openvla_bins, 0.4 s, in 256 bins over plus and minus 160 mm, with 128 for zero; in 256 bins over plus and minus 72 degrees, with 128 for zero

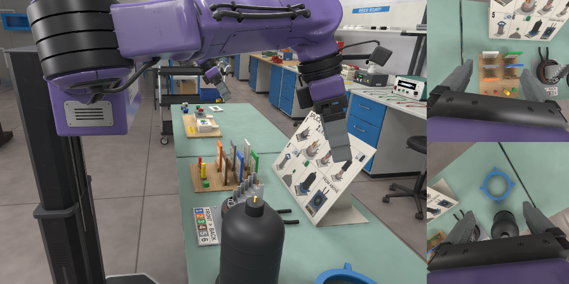R 219 0 514, 31 91 29, -22 36 -90, 94. L 55 -188 1155, 54 81 24, -4 31 -95, 94. Base. Camera 583, 2 -93 -38

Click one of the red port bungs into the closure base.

128 128 128 128 128 128 255 95 201 113 132 109 139 255 128 128 128
